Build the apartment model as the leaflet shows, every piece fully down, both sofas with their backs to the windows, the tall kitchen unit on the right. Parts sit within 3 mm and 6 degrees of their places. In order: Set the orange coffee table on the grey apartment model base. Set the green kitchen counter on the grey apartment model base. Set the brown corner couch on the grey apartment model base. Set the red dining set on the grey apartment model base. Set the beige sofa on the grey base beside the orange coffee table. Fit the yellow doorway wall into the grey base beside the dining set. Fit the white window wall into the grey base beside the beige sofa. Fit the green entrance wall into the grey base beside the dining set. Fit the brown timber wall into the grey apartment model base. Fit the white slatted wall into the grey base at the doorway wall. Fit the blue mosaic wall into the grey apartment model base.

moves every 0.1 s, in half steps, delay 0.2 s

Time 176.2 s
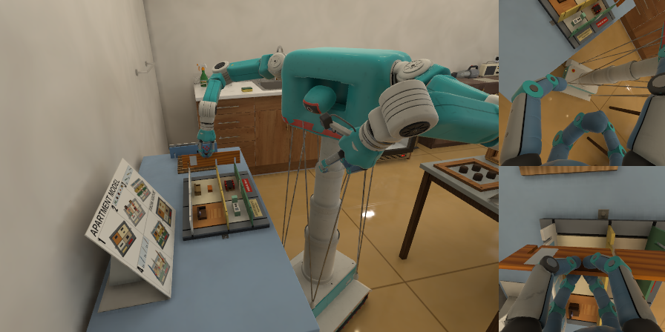C527 R445632536487599496584509446008t500489623i511500622m500511622r489500623e464553605 L547572386476576560471435570071t500602602i533500623m500517579r467500623e625547383

Ri497499498r504499498
Rt500504498i495499498m500496498r506499498
Ri494499497m500494497r507499497
Rt500505498i493499497r507499497
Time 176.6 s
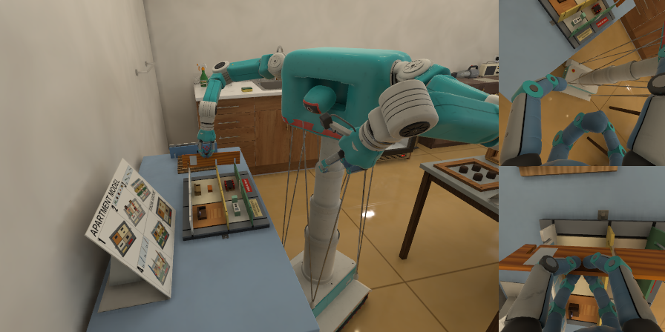C527 R445632536487599496584509446009t500489622i511500622m500511623r489500623e464553605 L547572386476576560471435570071t500602602i533500623m500517579r467500623e625547383

Ri494499497r507499496
R498504501500500496500t500504498i494498497r506498496
R498510501500500491500i495499497m500495497r506499497
R498516501498500492500t500503499i496499498m500496498r505499498
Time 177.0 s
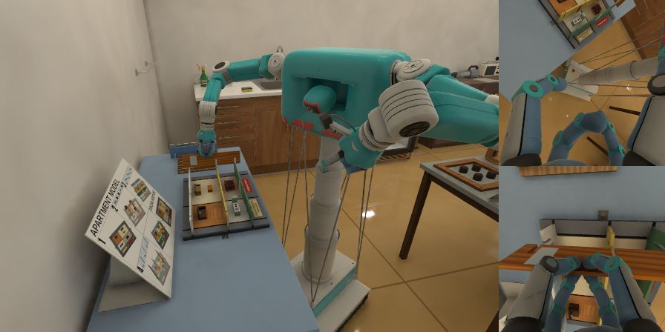C527 R445633536488599497584508446008t500489623i511500622m500511622r490500622e464553605 L547572386476576560471435570071t500602602i533500623m500517579r467500623e625547383

R500520500i496499498r505499498
R503526501500500500500t500504498i495498498m500495498r506498497
R503532501i495498498r506498497
R501532502t500503498i496498498m500496498r505498497
